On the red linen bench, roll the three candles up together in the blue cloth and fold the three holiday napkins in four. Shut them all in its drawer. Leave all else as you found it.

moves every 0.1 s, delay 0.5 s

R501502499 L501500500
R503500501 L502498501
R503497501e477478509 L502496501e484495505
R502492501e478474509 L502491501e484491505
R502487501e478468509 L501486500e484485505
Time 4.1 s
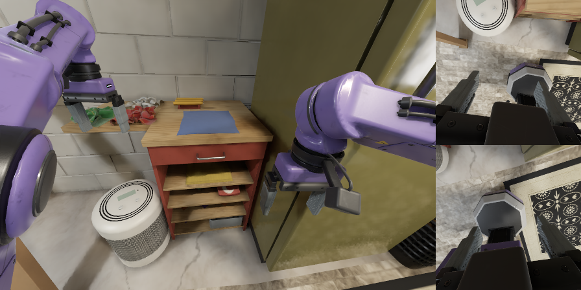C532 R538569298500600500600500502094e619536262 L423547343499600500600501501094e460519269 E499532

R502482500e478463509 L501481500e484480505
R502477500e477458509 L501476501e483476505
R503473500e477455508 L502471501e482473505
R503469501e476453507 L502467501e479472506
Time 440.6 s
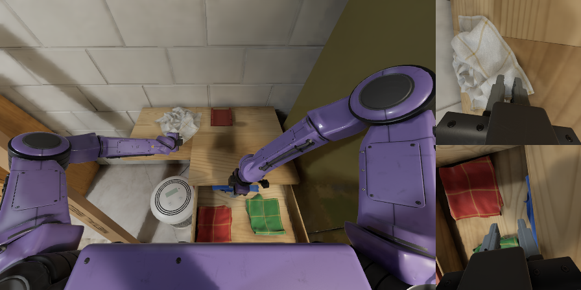C554 R515663304477597495500506600032e572539302 L443666381507570571492571430016e394573297 E500554

L499503492499498500500
L499503486499497500500
L498503481498496500500
L498503478498496500500
L497503476497495500500
L497503475497495500500
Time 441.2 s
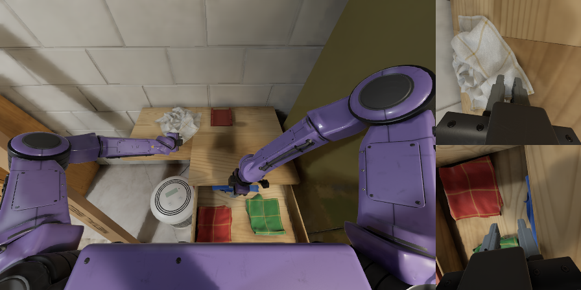C554 R515663304477597494500506600032e572539302 L443666381507570571492571430016e394573297 E500554

L497503474497495500500
L497503474498495500500
L498503474498495500500
L498503476498495500500
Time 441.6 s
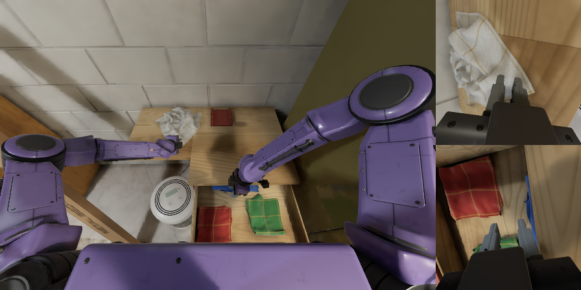C554 R515663304477597494500506600032e572539302 L443666375505571570495571429016e392573295 E500554

L498503479497496500500
L498503483498497500500
L498503486498497501500
hold
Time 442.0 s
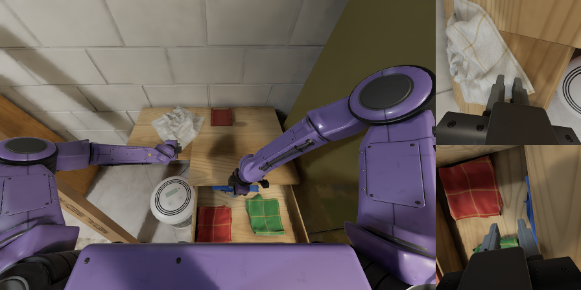C554 R515663304477597494500506600032e572539302 L442666366500572569500569428016e388573292 E500554

hold
hold
L499503499499500500500
hold
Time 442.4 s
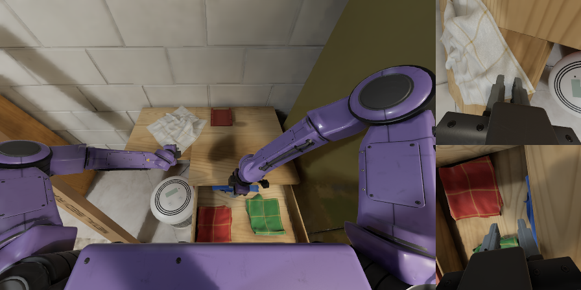C554 R515663304477597494500506600032e572539302 L442666360497574568503568427016e386573290 E500554

hold
L500497496501500500508
L500492492502500500516
L500491486
L499496482501500500507
L500497481e490504489
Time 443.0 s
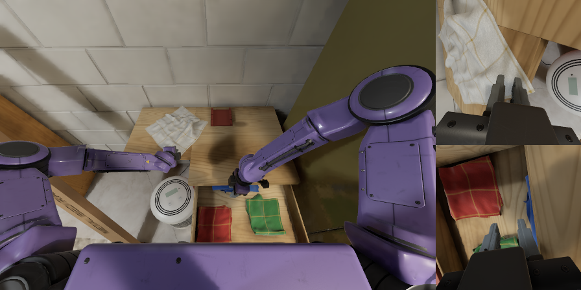C554 R515663304477597494500506600032e572539302 L441666358496574567504567426016e386573290 E500554

L500499482500500500504e491505490
L500502486e494505493
L500505491500500500504e499505498
L500509495e501504501
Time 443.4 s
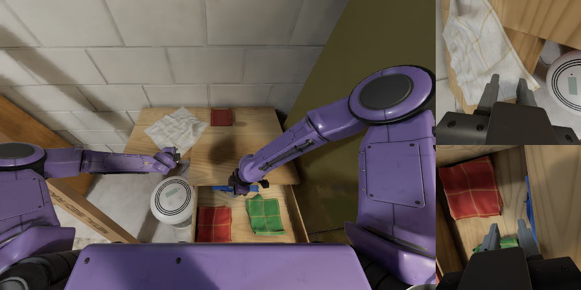C554 R515663304477597494500506600032e572539302 L442664355496573568504569427039e384572288 E500554

L500513498
L500516504
L500517511
L500511517
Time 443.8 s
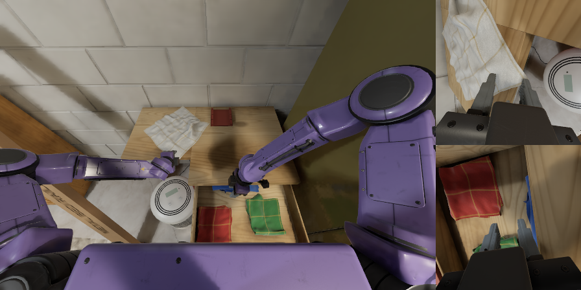C554 R515663304477597494500506600032e572539302 L441664350496573569504569427042e382574285 E500554

L500504518
L500497514
L500493508
L500490504
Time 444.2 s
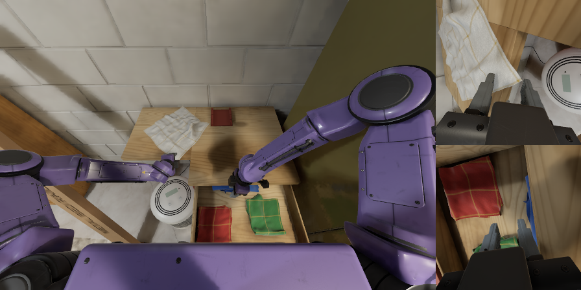C554 R515663304477597494500506600032e572539302 L441669349496573569504569428046e383576287 E500554

L500488502
L500489501
L500490501
hold
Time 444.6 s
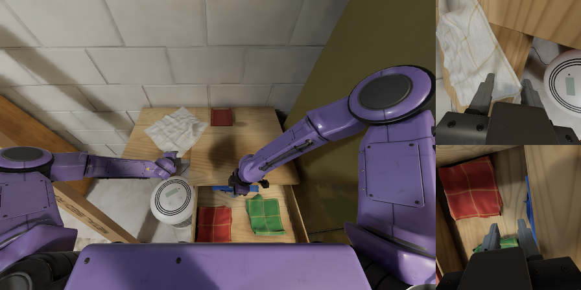C554 R515663304477597494500506600032e572539302 L441670354496573569504569427046e385576289 E500554

hold
hold
hold
L501500498501500500488
